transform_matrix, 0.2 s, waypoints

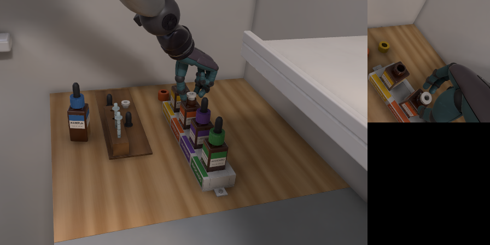R 589 -294 121, 1 1 -100, 97 -26 1, 32, tips 15 23 124, 24 70 126, 6 69 125, -10 42 59, -22 40 54. Base. Camera -84 -709 534, 71 46 -53, 57 -82 7
matrix: 0.261 0.965 0.010 0.589 0.965 -0.261 0.006 -0.294 0.009 0.008 -1.000 0.121; gripper: 0.032; thumb: 0.015 0.023 0.124; index: 0.024 0.070 0.126; middle: 0.006 0.069 0.125; ring: -0.010 0.042 0.059; little: -0.022 0.040 0.054
base: 0.000 0.000 0.000

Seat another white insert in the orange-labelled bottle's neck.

matrix: 0.261 0.965 0.010 0.588 0.965 -0.261 0.006 -0.295 0.009 0.008 -1.000 0.133; gripper: 0.030; thumb: 0.015 0.025 0.124; index: 0.023 0.070 0.125; middle: 0.007 0.069 0.125; ring: -0.010 0.040 0.064; little: -0.021 0.039 0.058
base: -0.001 0.000 0.000
